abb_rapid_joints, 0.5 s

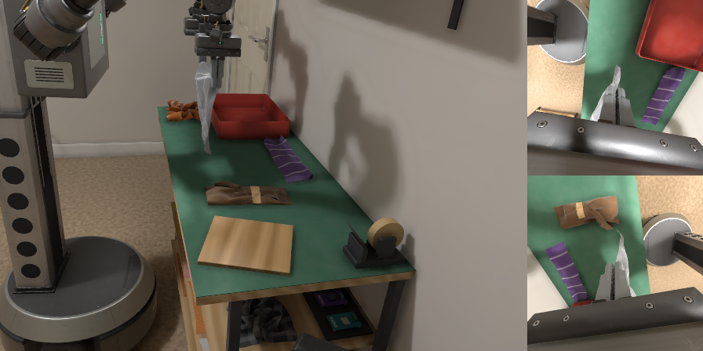R joints 134 31 -120 114 -71 31 71, 476 -244 298, 0 0 -100, -99 -12 0, 2. L joints 127 7 -104 108 -70 32 109, 442 41 297, 0 0 -100, 99 12 0, 2. Torso joints 675. Base. Camera 421 -1403 608, 15 88 -44, 99 -13 8
T_ROB_R: MoveAbsJ [133.6,31.5,-120.0,113.5,-70.8,31.3,70.8], vmax, fine, tool0;
T_ROB_R: g_MoveTo 2.4;
T_ROB_L: MoveAbsJ [127.0,6.9,-104.0,107.6,-69.6,32.0,108.8], vmax, fine, tool0;
T_ROB_L: g_MoveTo 2.3;
Set_torso [675.3];
Set_base [0.0,0.0,0.0];

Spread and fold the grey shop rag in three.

T_ROB_R: MoveAbsJ [133.8,32.2,-120.4,113.4,-71.1,31.2,69.8], vmax, fine, tool0;
T_ROB_R: g_MoveTo 0.0;
T_ROB_L: MoveAbsJ [127.1,7.7,-103.9,108.3,-69.8,31.9,108.8], vmax, fine, tool0;
T_ROB_L: g_MoveTo 1.8;
